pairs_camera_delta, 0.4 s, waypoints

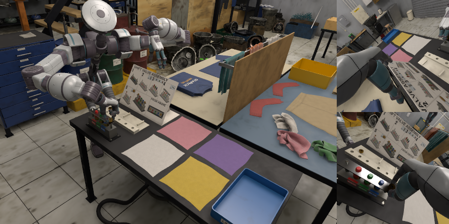R -332 36 1419, -5 84 53, 64 -38 66, 10, tips 21 37 153, 24 79 156, 9 56 88. L -81 -325 1624, -5 84 53, -54 -47 69, 119, tips 22 14 152, 30 -130 154, 6 -130 154. Base. Camera 941, 5 -84 -53

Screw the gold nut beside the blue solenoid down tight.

R: position x=+0 y=+1 z=+0 rotation rx=-0.1 ry=+0.0 rz=+0.0 grip=+7 thumb thumb_x=+1 thumb_y=-5 thumb_z=-1 index index_x=+1 index_y=+4 index_z=-1 middle middle_x=+0 middle_y=+0 middle_z=+0 | L: position x=+0 y=+0 z=+0
